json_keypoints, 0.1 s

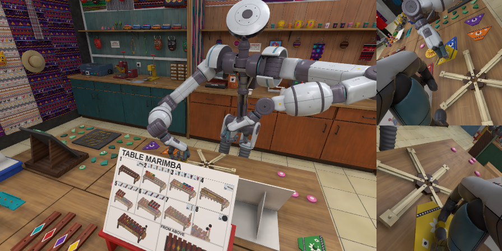R 580 -53 872, 0 1 -100, -57 82 0, 2, tips 24 41 133, 27 71 135, 9 55 79. L 424 202 1022, 0 1 -100, -65 76 0, 24, tips 24 -27 133, 25 -89 135, 9 -54 93. Base. Camera 1234 590 1536, -68 -60 -43, -66 75 1
{"right": {"points": [579.5, -53.9, 992.1, 586.4, -61.8, 872.0, 573.8, -43.8, 872.1], "thumb": [24.2, 41.0, 133.2], "index": [27.3, 71.3, 135.3], "middle": [8.8, 55.5, 78.8]}, "left": {"points": [423.8, 201.0, 1142.1, 409.7, 218.8, 1022.2, 438.3, 185.1, 1022.0], "thumb": [23.9, -27.2, 133.4], "index": [24.9, -89.2, 135.5], "middle": [8.6, -54.4, 93.0]}, "base": [0.0, 0.0, 0.000]}

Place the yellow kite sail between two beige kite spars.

{"right": {"points": [559.6, 10.0, 991.1, 567.3, 4.5, 871.0, 552.5, 18.0, 871.1], "thumb": [25.1, 47.7, 130.6], "index": [28.4, 65.0, 132.4], "middle": [8.9, 54.7, 79.4]}, "left": {"points": [423.3, 201.4, 1141.9, 409.2, 219.0, 1022.0, 437.8, 185.3, 1021.9], "thumb": [24.1, -26.8, 133.1], "index": [24.9, -89.3, 135.6], "middle": [8.6, -54.4, 93.1]}}
